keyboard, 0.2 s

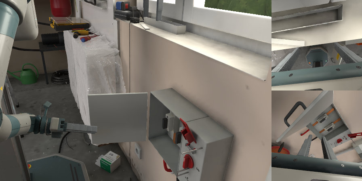R -171 550 764, 95 25 19, 31 -65 -69, 35. L 81 146 1144, 0 100 0, 39 0 -92, 128. Camera 1369, 0 43 90, 100 -1 0

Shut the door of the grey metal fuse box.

R> a26 r1 w3 i5 e4 j4 x3
